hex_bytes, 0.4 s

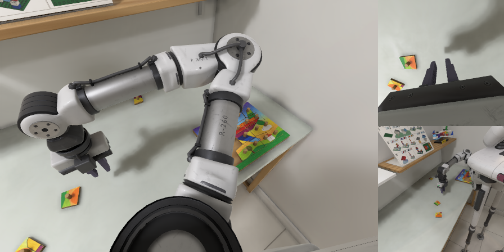R -247 435 198, 1 100 1, 87 -1 50, 23. Base. Camera 506, 0 77 63, 100 0 0

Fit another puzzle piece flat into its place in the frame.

7F33C384A800800800CB6800800800
